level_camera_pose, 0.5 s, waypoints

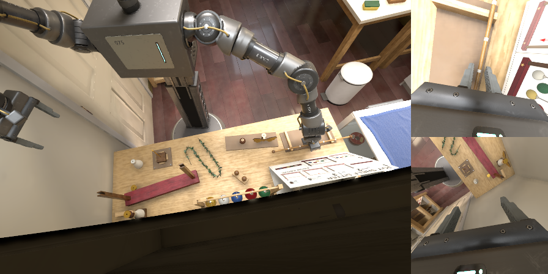R -534 448 232, 0 100 0, -20 0 -98, 92. L 440 1075 365, 34 94 6, 16 0 -99, 26. Base. Camera 1104, -13 92 38, 99 14 0
R367612308500600500480500402092 L610769341534594506516500401026 B500500500

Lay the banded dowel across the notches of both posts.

L610769341534594506516500401000
